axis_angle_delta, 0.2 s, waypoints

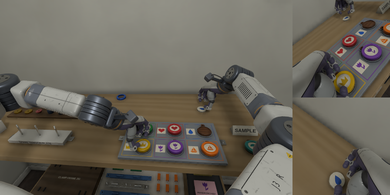R 729 -333 27, -9 27 -96, 94 33 1, 26, tips 16 19 107, 16 75 108, 6 43 74, -10 41 66, -21 39 59. L 450 -107 40, -8 -25 -97, -95 31 0, 22, tips 16 -21 106, 16 -73 108, 6 -43 74, -10 -40 66, -21 -39 60. Base. Camera 66 -230 458, 84 21 -51, 20 -98 -7

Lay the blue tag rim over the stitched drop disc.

right position: 0.0 -0.1 -0.1; rotation: -0.11 -0.08 0.99 10.1; gripper: 2.6; thumb: 0.0 0.0 0.0; index: 0.0 0.0 0.1; middle: 0.0 0.0 0.0; ring: 0.0 0.0 0.0; little: 0.0 0.0 0.0
left position: 0.0 0.0 0.0; rotation: -0.34 -0.11 0.93 0.1; gripper: 2.3; thumb: -0.1 0.1 0.1; index: 0.0 0.0 0.0; middle: 0.0 0.0 0.0; little: 0.0 0.0 0.0
base: 0.0 0.0 0.0
